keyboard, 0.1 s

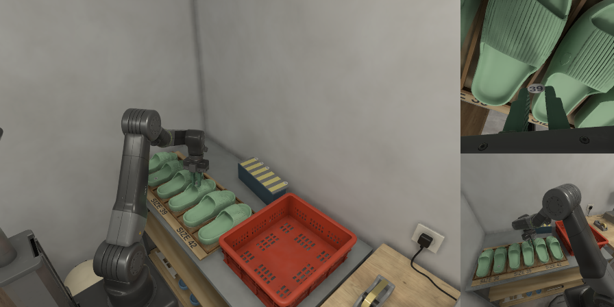R -190 901 1082, -6 97 -22, 95 -1 -30, 18. Base. Camera 1034, -2 56 83, 100 3 0

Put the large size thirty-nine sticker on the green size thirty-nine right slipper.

> a15 f3 s3 k4 e5 j2 x1
